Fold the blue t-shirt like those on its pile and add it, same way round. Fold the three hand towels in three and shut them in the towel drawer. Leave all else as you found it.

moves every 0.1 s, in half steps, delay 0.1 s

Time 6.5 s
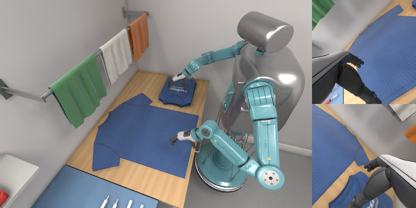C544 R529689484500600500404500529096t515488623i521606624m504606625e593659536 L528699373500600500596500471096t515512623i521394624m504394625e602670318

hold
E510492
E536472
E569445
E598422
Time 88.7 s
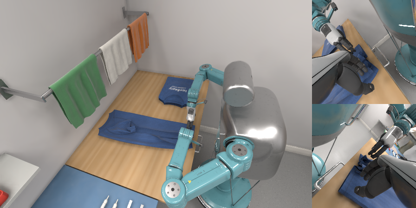C544 R547726427499600497467497405030t515525625i521570625m504569626e586676515 L537724386496599487474486404035t515478625i521428625m504428625e509671302

R500514500 L502514499
R500512500 L502512499
hold
R500502500
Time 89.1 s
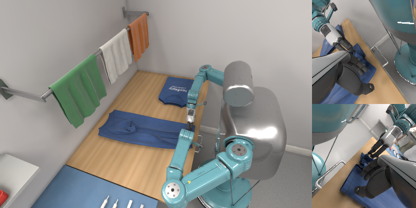C544 R547728427499600497467497405030t515525625i521570625m504569626e586677515 L538726386496599487474486404035t515478625i521428625m504428625e509673302

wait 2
R500504500 L500504500
R500506500 L500510500
R501508502 L501512502
R501510502 L501514502
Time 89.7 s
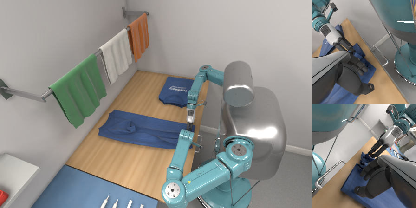C544 R547729427499600497467497405030t515525625i521570625m504569626e587678515 L538727386496599487474486404035t515478625i521428625m504428625e509674302

R501512502 L500514500
R500512500 L500514500
R501510502 L500512500
R501508502 L500510500
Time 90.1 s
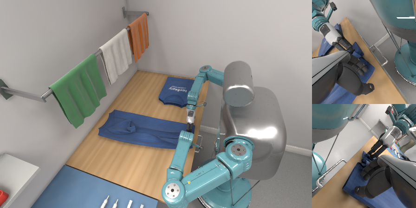C544 R547731427499600497467497406029t515525625i521570625m504569626e587679515 L538730386497599487474486404035t515478625i521428625m504428625e510676302

Rt500499500 L500506500
hold
Rt500498500
hold
Rm500500499
Rt500498500
Rt500497500 L499502496
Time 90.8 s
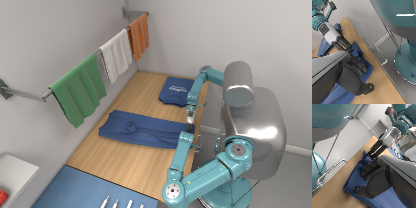C544 R547732427499600497467497406029t515525624i521570625m504569625e587679515 L538731386496599487474486404035t515478625i521428625m504428625e510676302

L498502492
L496500489
Rt500501500i500499500 L496500487
Rt501506499i500496499m500499500 L496500487i501500500
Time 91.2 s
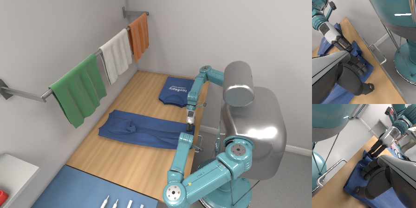C544 R547732427499600497467497406029t515525624i521570625m504569625e587679515 L537731384496599487474486404036t515478625i521428625m504428625e511676299

Rt501509499i500494499m500498500 L495502485
L495502485
Rm500498500 L496500482
Rt500501500 L496500480
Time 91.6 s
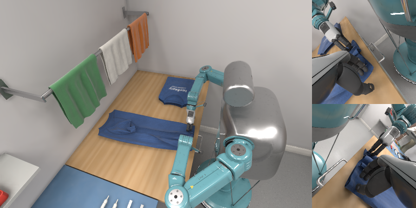C544 R547732427499600497467497405018t516532623i521564624m504567625e587679515 L536731381496599487474487404036t515478625i522428625m504428625e513675295

Rt500499500 L494502481
Rt499498501i500501501 L494502481i499500500
Rt499497501 L493500479
L496500480
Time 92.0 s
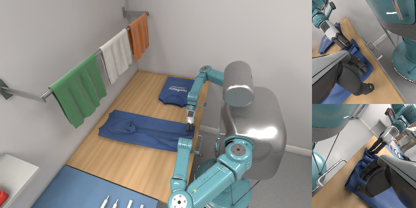C544 R547732427499600497467497406019t516532623i521565625m504567625e587679515 L535731377496599487474487404036t515478625i521428625m504428625e516674290

Rm500499500 L496502480
L494502481
L494502481
L494502483
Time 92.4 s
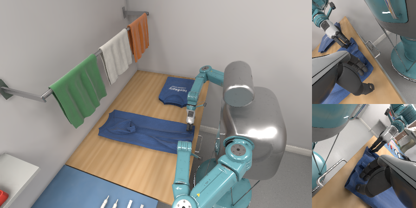C544 R547732427499600497467497406019t515531624i521565625m504566625e587679515 L534731373496599487474487404036t515478625i521428625m504428625e518673286

L495502485
L495502485m501500501
L496502487
L496500489
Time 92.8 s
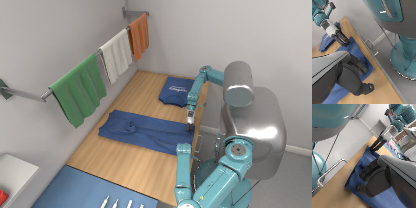C544 R547732427499600497467497406019t515531624i521565625m504566625e587679515 L533731370496599487474487404036t515478625i521428625m504428626e521672283

L497502490
L498502494
Lm499501500
Lm499501499
